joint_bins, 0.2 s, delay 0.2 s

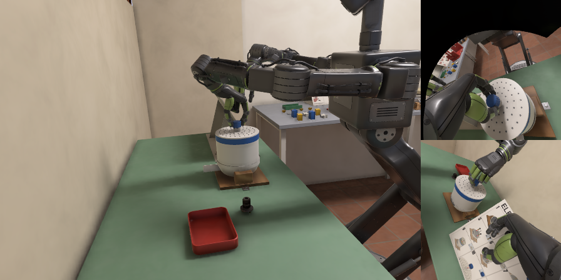R joints 105 65 -88 121 94 -63 15, 429 -185 232, 1 0 -100, 73 69 1, 32, tips 15 23 124, 24 70 126, 6 71 125, -10 41 66, -21 39 59. L joints 95 16 -85 57 126 -108 -102, 485 70 203, 1 -1 -100, 88 47 0, 23, tips 15 -27 124, 23 -64 125, 6 -65 124, -10 -43 56, -22 -42 51. Torso joints 394. Base. Camera 519 1033 457, 6 -95 -31, -100 -4 -7

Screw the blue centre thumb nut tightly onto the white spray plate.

128 128 128 128 127 129 128 86 128 128 128 128 128 128 128 128 128 128 128 128 128 128 128 135 120 109 119 136 123 102 21 128 128 128 128 128 128 128 128 128 128 128 128 128 128 128 129 128 128 128
